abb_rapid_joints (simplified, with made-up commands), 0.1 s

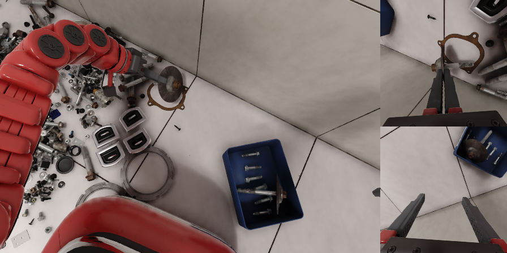R joints 24 7 32 30 72 -39 39, 448 -396 261, 8 -5 -100, 59 81 0, 80. L joints -13 8 22 11 78 -25 -23, 600 190 104, 30 -52 -80, 1 84 -55, 3. Torso joints 114. Camera 319 -5 728, 28 9 -96, 38 -92 2
T_ROB_R: MoveAbsJ [24.4,6.9,31.6,29.6,72.4,-38.7,39.5], v10, fine, tool0;
T_ROB_R: g_MoveTo 80.0;
T_ROB_L: MoveAbsJ [-13.2,8.3,22.1,10.7,78.0,-24.7,-23.1], v10, fine, tool0;
T_ROB_L: g_MoveTo 3.1;
Set_torso [114.4];

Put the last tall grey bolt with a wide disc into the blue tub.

T_ROB_R: MoveAbsJ [24.5,6.9,31.6,29.6,72.5,-38.8,39.5], v10, fine, tool0;
T_ROB_L: MoveAbsJ [-14.2,6.6,25.9,14.6,83.7,-26.3,-10.6], v200, fine, tool0;
T_ROB_L: g_MoveTo 0.8;
Set_torso [113.6];
